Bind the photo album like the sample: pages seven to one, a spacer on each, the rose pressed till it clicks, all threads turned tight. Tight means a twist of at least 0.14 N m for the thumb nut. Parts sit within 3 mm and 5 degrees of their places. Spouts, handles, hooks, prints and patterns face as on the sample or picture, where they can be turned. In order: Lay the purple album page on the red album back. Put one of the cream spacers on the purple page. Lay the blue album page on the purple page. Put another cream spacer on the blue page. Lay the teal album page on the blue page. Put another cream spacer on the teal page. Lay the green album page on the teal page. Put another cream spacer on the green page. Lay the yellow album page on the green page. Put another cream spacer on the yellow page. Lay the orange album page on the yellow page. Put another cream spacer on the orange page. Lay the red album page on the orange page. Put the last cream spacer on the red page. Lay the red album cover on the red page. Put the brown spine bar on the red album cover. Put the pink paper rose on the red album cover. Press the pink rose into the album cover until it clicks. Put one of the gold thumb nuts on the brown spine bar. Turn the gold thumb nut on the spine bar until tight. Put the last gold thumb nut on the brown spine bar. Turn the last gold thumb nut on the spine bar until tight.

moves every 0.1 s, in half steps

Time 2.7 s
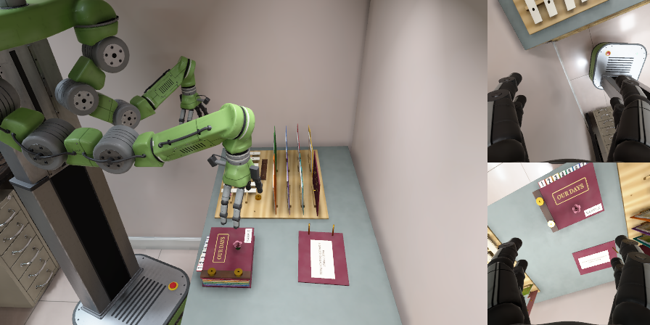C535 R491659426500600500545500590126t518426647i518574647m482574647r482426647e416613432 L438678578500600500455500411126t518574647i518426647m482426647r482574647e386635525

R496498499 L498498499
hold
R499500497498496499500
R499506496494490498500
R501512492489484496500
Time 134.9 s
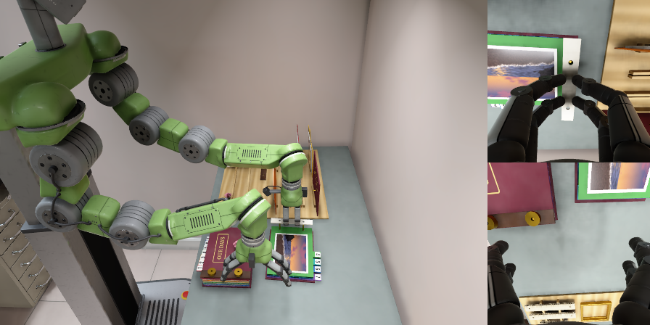C535 R498701399500600500599500486126t518412638i518588638m482588638r482412638e422653407 L529709460502600501512499599007t518511645i518488645m482487646r482513646e455645486

L497516501
L497522501
L497514501
hold
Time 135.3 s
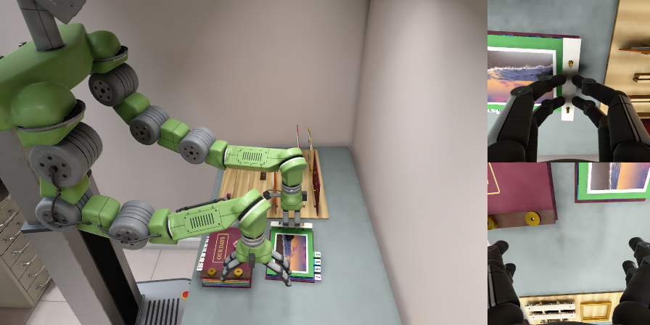C535 R498701399500600500599500486126t518412638i518588638m482588638r482412638e422653407 L529713460501600501512499599007t518511645i518488645m482487646r482513646e455646486

hold
hold
hold
L499506502
L499516502
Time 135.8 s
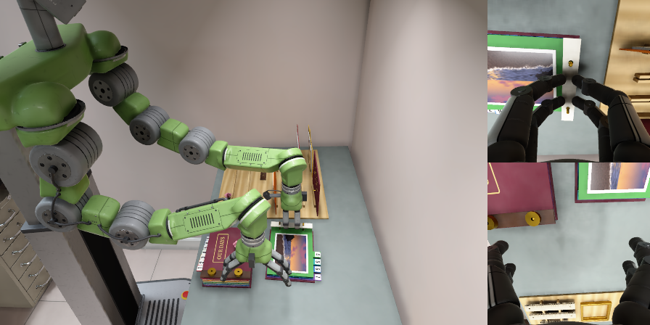C535 R498701399500600500599500486126t518412638i518588638m482588638r482412638e422653407 L529714460502600501512499599007t518511645i518488645m482487646r482513646e455646486

L497518501
L496518501
L497510501
hold
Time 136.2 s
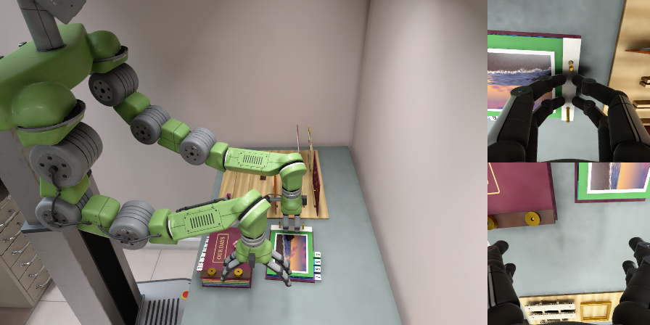C535 R498701399500600500599500486126t518412638i518588638m482588638r482412638e422653407 L529718460501600501512499599007t518511645i518488645m482487646r482513646e456647485

hold
hold
Lt500498499i500506498m500505498r500493497
Lt500503501i500500499m500500499r500499499
Lt500508501i500493501m500493501r500506500
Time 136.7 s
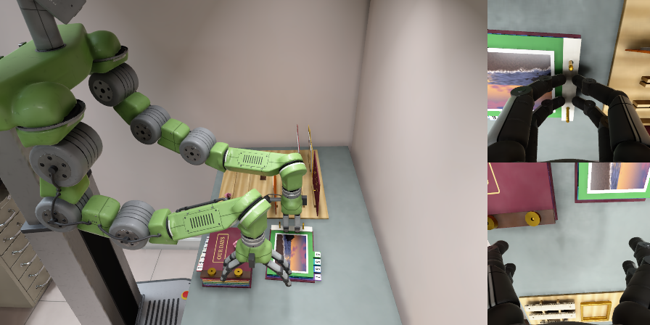C535 R498701399500600500599500486126t518412638i518588638m482588638r482412638e422653407 L529718460502600501512499599008t518512645i518488645m482487645r482513646e456647485

Lt500510501i500490501m500491501r500508500
Lt500508501r500509501
Lr500505501
hold
hold
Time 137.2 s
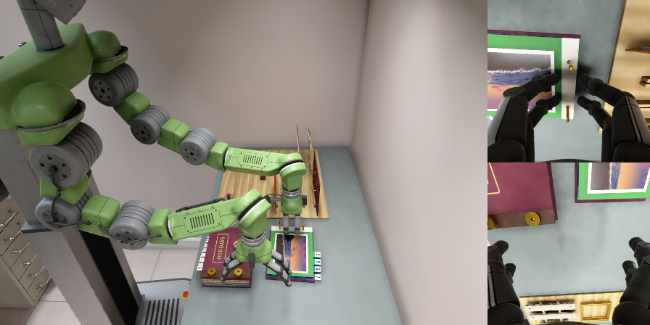C535 R498701399500600500599500486126t518412638i518588638m482588638r482412638e422653407 L529718460502600501512499599027t518522647i518479646m482479646r482521647e456647485

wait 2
R500500506 L497494501
R505500517 L497486501
R514498533 L498474506
R525498549 L499462510500504500500
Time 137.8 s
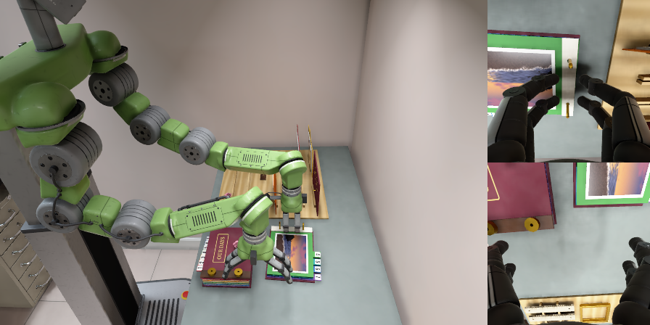C535 R500701402500600500599500486126t518412638i518588638m482588638r482412638e424653407 L529715460502600501512499599027t518522647i518478646m482479646r482521647e455647486

R534498565 L503450522500512500500
R539498580 L507440539502522501500
R543498588 L509438557504532499500
R546498591 L513436571507542498500
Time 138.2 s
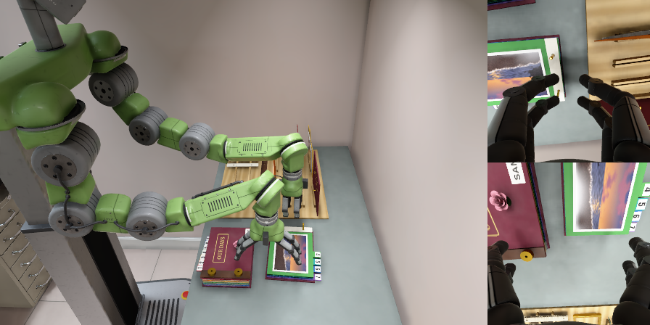C535 R508701419500600500599500486126t518412638i518588638m482588638r482412638e432650412 L531703468503600502527497596027t518522647i518478646m482479646r482521647e455644489

R544496590e555490535 L513436581507546498500
R544496590 L515436584507548498500
R544498590 L515438584507548498500
R545498588 L513438583507548498500
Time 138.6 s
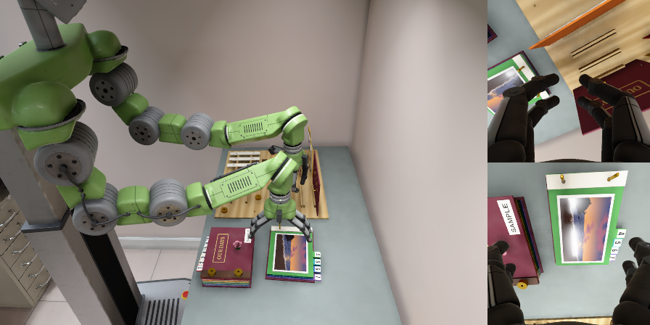C535 R519701438499600499599501486126t518412638i518588638m482588638r482412638e444647420 L535689486506600505559492580027t518522647i518478646m482479646r482521647e456638496

R542498583 L515442584505550498500
R536498570 L516452586506550496500
R527498554 L516462591506548496500
R517496536 L517474595504548495500
